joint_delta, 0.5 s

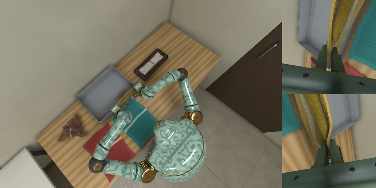R joints 135 33 -82 114 -144 112 -46, 615 -101 191, 67 3 -74, 74 -3 67, 8. L joints 147 33 -95 114 -132 101 -36, 611 107 191, 67 0 -74, -74 -4 -67, 10. Torso joints 88. Base. Camera 289 127 1180, 25 -22 -94, -71 -70 -2

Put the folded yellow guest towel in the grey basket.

R499503501503499499501498 L501497499499499501501495 B513558500
